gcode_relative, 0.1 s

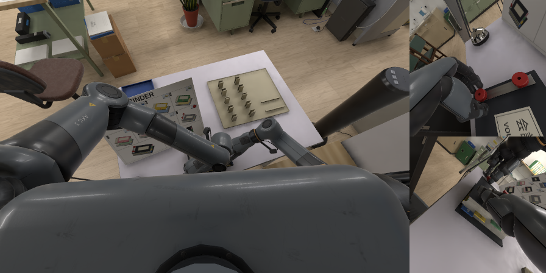R 323 -156 726, -2 24 -97, -25 94 24, 28, tips 58 103 74, 33 143 96, 6 153 101, -22 144 97. L 249 31 784, 0 0 -100, 45 -89 0, 30, tips 17 -23 123, 26 -70 125, 6 -70 125, -13 -40 67. Base. Head -4 68. Camera 105 -3 1499, 38 -3 -93, -7 -100 0

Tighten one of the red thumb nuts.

T1 G91 G1 X0.0 Y0.0 Z0.0 A0.0 B0.0 C0.0 S13.2
T2 G91 G1 X0.0 Y0.0 Z0.0 A0.0 B0.0 C0.0 S30.4
